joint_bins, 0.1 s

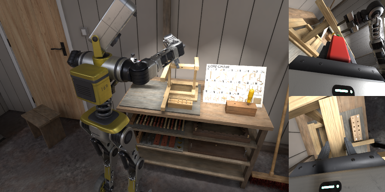R joints 99 16 -104 54 -96 93 111, 603 -204 1052, 10 -35 -93, -96 -27 -1, 44. L joints 45 36 -54 82 -37 40 -43, 539 37 1042, 27 -96 -2, -68 -20 71, 42. Torso joints 471. Base. Camera -650 -687 1620, 71 46 -53, 51 -86 -4

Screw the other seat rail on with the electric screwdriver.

128 128 128 128 128 128 128 80 128 128 128 128 128 128 128 74 128 128 128 128
